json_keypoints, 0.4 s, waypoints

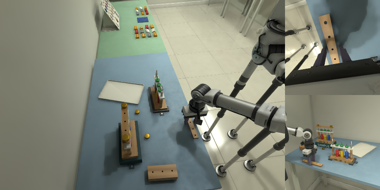R 542 87 816, 0 -1 -100, 100 1 0, 42. Base. Camera 822 490 1521, -5 -66 -75, -99 12 -4
{"arm": {"points": [542.7, 87.8, 936.3, 511.5, 86.6, 816.4, 573.2, 87.1, 816.2]}, "base": [0.0, 0.0, 0.000]}

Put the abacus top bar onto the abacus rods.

{"arm": {"points": [543.1, 88.5, 936.2, 524.9, 87.2, 816.2, 560.5, 87.2, 816.1]}, "base": [0.7, 0.0, 0.000]}
